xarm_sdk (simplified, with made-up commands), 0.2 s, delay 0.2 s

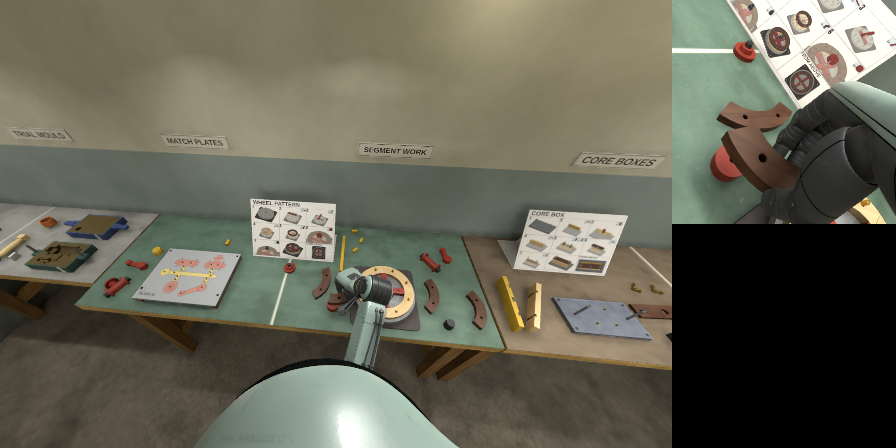R 502 -109 116, 1 0 -100, 96 30 0, 31, tips 19 30 148, 30 80 150, 8 81 149, -14 52 67. Base. Head -9 45. Camera 111 -12 896, 70 -11 -71, -15 -99 0
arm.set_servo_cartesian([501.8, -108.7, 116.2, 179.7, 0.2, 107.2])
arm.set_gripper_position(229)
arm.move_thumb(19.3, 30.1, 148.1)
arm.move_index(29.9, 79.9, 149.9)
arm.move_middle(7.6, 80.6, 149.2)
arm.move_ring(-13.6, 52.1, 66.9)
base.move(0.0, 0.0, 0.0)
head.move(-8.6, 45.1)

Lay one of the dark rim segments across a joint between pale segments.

arm.set_servo_cartesian([473.1, -176.3, 119.0, 179.8, 0.7, 89.6])
arm.set_gripper_position(120)
arm.move_thumb(23.4, 69.9, 133.0)
arm.move_index(27.7, 58.0, 142.7)
arm.move_middle(6.9, 62.0, 141.4)
arm.move_ring(-13.6, 52.2, 66.9)
